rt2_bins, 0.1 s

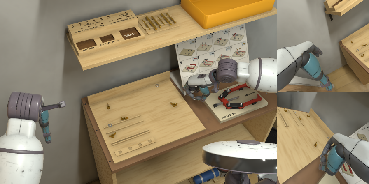R 710 -198 77, 0 0 -100, 87 50 0, 3, tips 24 40 133, 27 73 135, 9 54 86. L 644 495 317, 0 0 -100, -100 0 0, 119, tips 22 14 152, 30 -130 154, 6 -130 154. Base. Camera -136 444 1195, 64 -26 -72, -40 -92 -2

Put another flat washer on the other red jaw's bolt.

0 121 114 128 128 128 128 255 128 128 128 128 128 128 128 128 128 128 128 128 128 128 128 0 128 128 128 128 128 128 128 128 128 128 128 128
